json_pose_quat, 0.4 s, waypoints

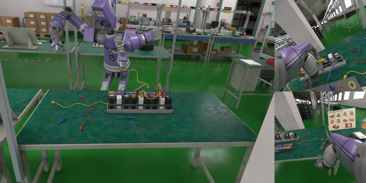R 405 -291 267, -4 63 -77, 100 3 -3, 9, tips 17 30 107, 18 64 108, 6 44 74, -10 40 66. L 553 246 224, 33 10 -94, -83 -45 -34, 2, tips 18 -34 106, 19 -57 108, 7 -45 63, -10 -43 56. Base. Camera 1883 640 692, -90 -18 -40, -22 97 7
{"right": {"position": [0.405, -0.291, 0.267], "rotation": [0.251, -0.659, -0.673, -0.224], "gripper": 0.009, "thumb": [0.017, 0.030, 0.107], "index": [0.018, 0.064, 0.108], "middle": [0.006, 0.044, 0.074], "ring": [-0.010, 0.040, 0.066]}, "left": {"position": [0.553, 0.246, 0.224], "rotation": [0.130, -0.844, 0.508, -0.115], "gripper": 0.002, "thumb": [0.018, -0.034, 0.106], "index": [0.019, -0.057, 0.108], "middle": [0.007, -0.045, 0.063], "ring": [-0.010, -0.043, 0.056]}, "base": [0.000, 0.000, 0.000]}

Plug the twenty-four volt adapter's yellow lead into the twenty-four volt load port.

{"right": {"position": [0.406, -0.291, 0.267], "rotation": [0.252, -0.659, -0.673, -0.223], "thumb": [0.018, 0.030, 0.107], "middle": [0.006, 0.043, 0.073]}, "left": {"position": [0.554, 0.247, 0.223], "rotation": [0.129, -0.844, 0.508, -0.114], "gripper": 0.001, "thumb": [0.019, -0.042, 0.102], "index": [0.020, -0.048, 0.103]}, "base": [0.001, 0.000, 0.001]}
